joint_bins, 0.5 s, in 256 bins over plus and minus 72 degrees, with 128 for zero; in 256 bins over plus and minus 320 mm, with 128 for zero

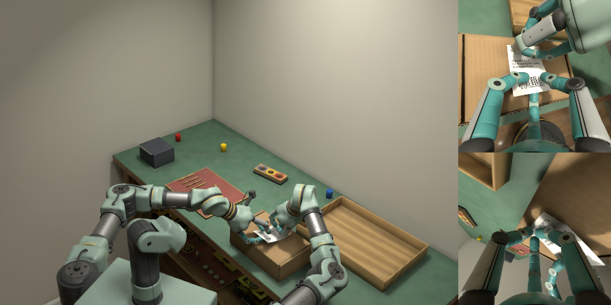R joints 78 22 -59 66 -133 95 35, 692 -100 891, 31 39 -86, -88 46 -11, 6, tips 0 -12 147, 8 5 145, -11 6 146. L joints 88 23 -88 94 -124 52 -23, 617 -67 910, 44 -61 -66, -13 -77 62, 24, tips 0 19 147, 16 -10 147, -19 -12 146. Torso joints 252. Base. Camera -615 -467 2016, 78 34 -52, 41 -91 2

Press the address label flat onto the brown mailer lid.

128 128 128 128 128 128 128 41 128 128 128 129 128 128 128 128 128 126 130 129 132 123 126 132 48 128 128 128 128 128 128 128 128 128 128 128 128 128
